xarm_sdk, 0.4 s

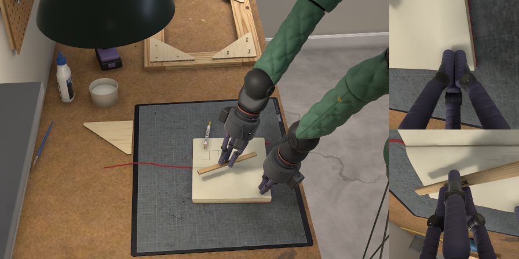R 646 -10 63, 34 12 -93, -87 -33 -36, 17. L 556 73 30, 31 -22 -92, -94 -20 -27, 2. Camera 772 1248 1249, -3 -76 -65, -100 5 -2
right.set_servo_cartesian([646.4, -10.1, 62.9, -158.7, -0.3, -69.7])
right.set_gripper_position(145)
left.set_servo_cartesian([555.6, 73.3, 30.2, -164.0, -15.9, -82.5])
left.set_gripper_position(17)

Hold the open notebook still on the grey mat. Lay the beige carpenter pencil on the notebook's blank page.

right.set_servo_cartesian([640.7, 29.5, 34.7, -158.3, -0.4, -75.5])
right.set_gripper_position(0)
left.set_servo_cartesian([555.2, 73.6, 26.6, -164.1, -15.7, -82.6])
left.set_gripper_position(0)
